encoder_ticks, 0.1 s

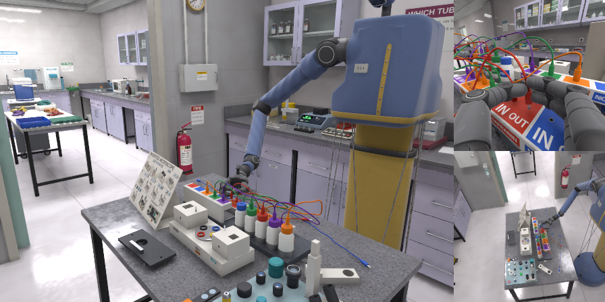R joints -11 57 -36 97 26 20 140, 658 -409 107, 89 45 -5, 45 -89 -4, 2, tips 0 -15 159, 15 4 160, -15 14 161. Torso joints 918. Base. Camera 1669 499 690, -71 -65 -27, -68 74 -1
1920,2693,1636,3151,2339,2277,3638,2,0,-15,159,15,4,160,-15,14,161,918,0,0,2048

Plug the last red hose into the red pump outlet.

1924,2690,1635,3147,2336,2278,3637,0,0,-12,157,15,1,158,-15,9,159,918,0,0,2048
